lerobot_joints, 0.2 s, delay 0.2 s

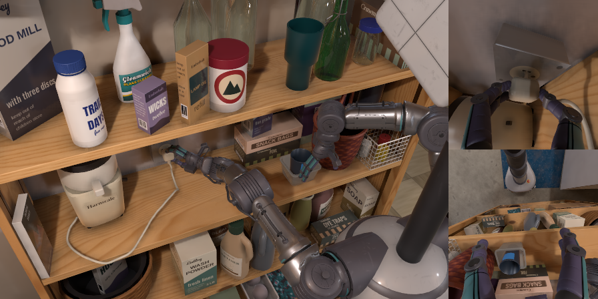R joints 155 -2 52 84 -18 -79 -37, 273 18 185, 0 0 -100, 0 100 0, 83, tips 0 -50 96, 8 49 97, -8 49 97. L joints 109 11 13 57 45 50 -38, 579 321 92, 78 62 -11, 3 -20 -98, 30, tips 0 23 95, 8 -18 96, -8 -21 96. Torso joints 506. Camera -320 539 927, 69 -30 -67, -39 -92 0
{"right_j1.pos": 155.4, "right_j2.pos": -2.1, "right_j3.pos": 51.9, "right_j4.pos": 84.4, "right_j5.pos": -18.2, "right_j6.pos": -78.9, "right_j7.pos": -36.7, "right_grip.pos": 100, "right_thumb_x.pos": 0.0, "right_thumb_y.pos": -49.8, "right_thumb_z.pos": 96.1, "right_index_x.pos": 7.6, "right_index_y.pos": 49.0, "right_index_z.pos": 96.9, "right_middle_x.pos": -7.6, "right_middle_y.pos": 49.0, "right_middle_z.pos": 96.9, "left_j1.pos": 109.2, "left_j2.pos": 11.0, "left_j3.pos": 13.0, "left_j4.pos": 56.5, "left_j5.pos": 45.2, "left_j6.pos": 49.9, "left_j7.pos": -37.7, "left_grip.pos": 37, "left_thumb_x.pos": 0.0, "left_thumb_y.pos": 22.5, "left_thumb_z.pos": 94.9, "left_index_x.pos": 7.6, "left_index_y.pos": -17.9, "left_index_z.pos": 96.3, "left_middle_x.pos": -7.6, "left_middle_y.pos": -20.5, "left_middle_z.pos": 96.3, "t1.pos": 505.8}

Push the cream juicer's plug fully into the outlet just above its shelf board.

{"right_j1.pos": 154.6, "right_j2.pos": -2.4, "right_j3.pos": 51.6, "right_j4.pos": 83.3, "right_j5.pos": -18.4, "right_j6.pos": -79.2, "right_j7.pos": -37.1, "right_grip.pos": 100, "right_thumb_x.pos": 0.0, "right_thumb_y.pos": -49.8, "right_thumb_z.pos": 96.1, "right_index_x.pos": 7.6, "right_index_y.pos": 49.0, "right_index_z.pos": 96.9, "right_middle_x.pos": -7.6, "right_middle_y.pos": 49.0, "right_middle_z.pos": 96.9, "left_j1.pos": 101.9, "left_j2.pos": 9.3, "left_j3.pos": 14.6, "left_j4.pos": 41.2, "left_j5.pos": 50.5, "left_j6.pos": 44.5, "left_j7.pos": -46.1, "left_grip.pos": 19, "left_thumb_x.pos": 0.0, "left_thumb_y.pos": -14.8, "left_thumb_z.pos": 69.6, "left_index_x.pos": 7.6, "left_index_y.pos": 13.3, "left_index_z.pos": 79.4, "left_middle_x.pos": -7.6, "left_middle_y.pos": 14.5, "left_middle_z.pos": 77.4, "t1.pos": 505.8}
